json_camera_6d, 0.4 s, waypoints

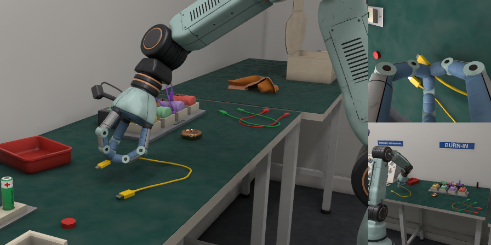R -143 74 1011, -41 90 -15, 59 39 70, 0, tips 0 -6 132, 8 4 133, -8 3 133. Base. Camera 381, 3 -97 -26
{"arm": {"position": [-0.143, 0.074, 1.011], "rotation": [-0.691, -0.203, 0.694, 0.592, 0.391, 0.705], "gripper": 0.000, "thumb": [0.000, -0.006, 0.132], "index": [0.008, 0.004, 0.133], "middle": [-0.008, 0.003, 0.133]}, "base": [0.000, 0.000, 0.000]}

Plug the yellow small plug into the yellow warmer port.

{"arm": {"position": [-0.142, 0.071, 1.011], "rotation": [-0.692, -0.202, 0.693, 0.592, 0.391, 0.705], "gripper": 0.005, "thumb": [0.000, 0.006, 0.123], "index": [-0.011, -0.006, 0.116], "middle": [0.011, -0.007, 0.116]}, "base": [0.000, 0.000, 0.000]}
